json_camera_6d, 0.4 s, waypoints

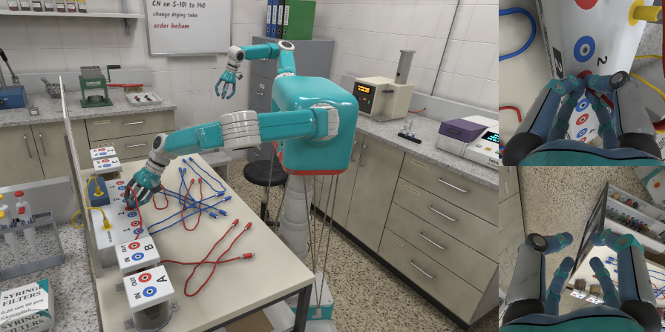R -135 -365 1650, -33 86 39, 9 44 -89, 34, tips 0 -24 124, 24 0 123, 0 24 123, -24 0 123. L -366 119 1009, -53 84 14, -16 7 -99, 3, tips 0 12 120, 3 0 121, 0 -5 122, -15 0 122. Base. Camera 649, 4 -90 -44
{"right": {"position": [-0.135, -0.365, 1.650], "rotation": [0.939, 0.262, 0.222, 0.089, 0.439, -0.894], "gripper": 0.034, "thumb": [0.000, -0.024, 0.124], "index": [0.024, 0.000, 0.123], "middle": [0.000, 0.024, 0.123], "ring": [-0.024, 0.000, 0.123]}, "left": {"position": [-0.366, 0.119, 1.009], "rotation": [0.832, 0.546, -0.095, -0.156, 0.066, -0.986], "gripper": 0.003, "thumb": [0.000, 0.012, 0.120], "index": [0.003, 0.000, 0.121], "middle": [0.000, -0.005, 0.122], "ring": [-0.015, 0.000, 0.122]}, "base": [0.000, 0.000, 0.000]}

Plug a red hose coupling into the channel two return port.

{"right": {"position": [-0.138, -0.364, 1.649], "rotation": [0.940, 0.259, 0.221, 0.089, 0.439, -0.894], "gripper": 0.034, "thumb": [0.000, -0.024, 0.124], "index": [0.024, 0.000, 0.124], "middle": [0.000, 0.024, 0.123], "ring": [-0.024, 0.000, 0.124]}, "left": {"position": [-0.367, 0.121, 1.010], "rotation": [0.837, 0.536, -0.112, -0.158, 0.041, -0.987], "gripper": 0.000, "thumb": [0.000, -0.018, 0.094], "index": [-0.035, 0.000, 0.071], "middle": [0.000, 0.035, 0.070], "ring": [0.028, 0.000, 0.076]}, "base": [0.000, 0.000, 0.000]}
